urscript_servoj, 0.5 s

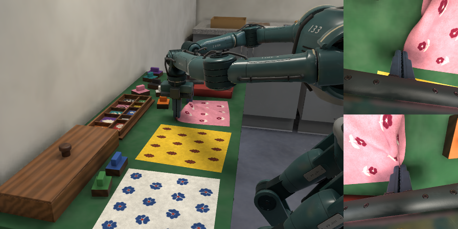R joints 76 41 -85 86 -100 85 -62, 515 -221 13, 0 1 -100, 96 29 0, 2. L joints 81 -2 -91 56 83 -84 -31, 527 -47 18, -1 0 -100, -100 -2 1, 2. Torso joints 313. Base. Camera 279 1020 490, 22 -89 -40, -97 -24 0
servoj([1.3228, 0.7209, -1.4782, 1.5016, -1.7463, 1.4794, -1.0835]) # right
rq_move(251) # right
servoj([1.4101, -0.0392, -1.5885, 0.9694, 1.4520, -1.4704, -0.5371]) # left
rq_move(251) # left
set_torso([0.313])
set_base([0.000, 0.000, 0.0000])

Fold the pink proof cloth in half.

servoj([1.3435, 0.7494, -1.4632, 1.5581, -1.7508, 1.4975, -0.9829]) # right
rq_move(255) # right
servoj([1.4370, -0.0059, -1.5790, 1.0545, 1.4413, -1.4916, -0.4302]) # left
rq_move(242) # left
